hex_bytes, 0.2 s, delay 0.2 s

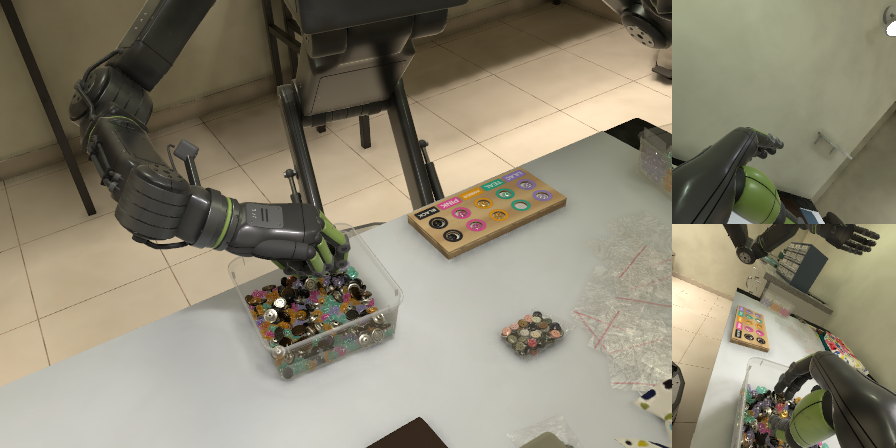R -73 540 597, 27 95 18, 96 -29 7, 26, tips 15 26 124, 24 67 126, 6 67 125, -10 40 66, -21 39 59. L 292 212 619, -79 12 -60, -57 22 79, 96, tips 15 12 123, 21 -106 124, 4 -106 125, -13 -107 122, -28 -104 102. Camera 602, -5 62 78, 100 9 0

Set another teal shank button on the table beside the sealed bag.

85081E8517B586267ABC28008008008008008008008008008008008008008008007FD7FC7FF800800800000800800800800800800800800800800800800800800800
